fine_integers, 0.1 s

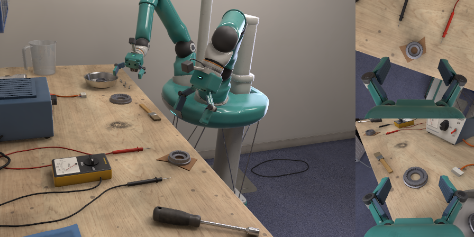R 462 129 87, 51 79 -34, 84 -54 0, 96. L 431 693 133, 43 14 -89, 31 -95 0, 96. Camera 828 1514 513, -37 -84 -39, -92 37 7
46160,12917,8701,-19293,-10604,-13531,9600,43066,69349,13318,-29533,-4623,-7070,9594

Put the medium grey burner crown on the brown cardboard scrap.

done
